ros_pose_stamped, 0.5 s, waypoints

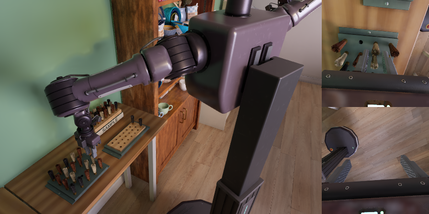R 192 -589 491, 0 0 -100, 0 -100 0, 110. L 403 417 91, 1 0 -100, -92 -39 0, 29. Base. Camera -357 598 839, 65 -51 -56, -61 -79 1
right_pose: {position: {x: 0.1918, y: -0.5889, z: 0.4907}, orientation: {x: -1.000, y: 0.000, z: 0.001, w: 0.001}}
right_gripper: {position: 0.1100}
left_pose: {position: {x: 0.4025, y: 0.4170, z: 0.0912}, orientation: {x: -0.834, y: 0.552, z: -0.002, w: 0.001}}
left_gripper: {position: 0.0290}
base: {forward: 0.0000, left: 0.0000, turn_left: 0.000}

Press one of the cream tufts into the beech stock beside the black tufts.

right_pose: {position: {x: 0.1918, y: -0.5895, z: 0.4908}, orientation: {x: -1.000, y: 0.000, z: 0.001, w: 0.000}}
left_pose: {position: {x: 0.4041, y: 0.4158, z: 0.0732}, orientation: {x: -0.834, y: 0.552, z: 0.000, w: -0.001}}
base: {forward: 0.0003, left: 0.0000, turn_left: -0.001}
